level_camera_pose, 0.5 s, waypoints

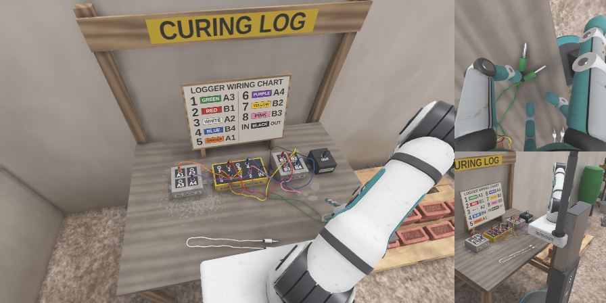R 470 912 350, -1 100 0, -91 -1 -41, 57, tips 0 -36 137, 111 -36 131, 21 29 137, -21 29 138, -113 -37 129. Base. Camera 976, 0 76 65, 100 0 0
R617728338499600500409499459057t500500500i500500500m500500500r500500500l500500500 B500500500

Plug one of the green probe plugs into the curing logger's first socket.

R615741331500600500409500459057i503499497r500500499l500501500
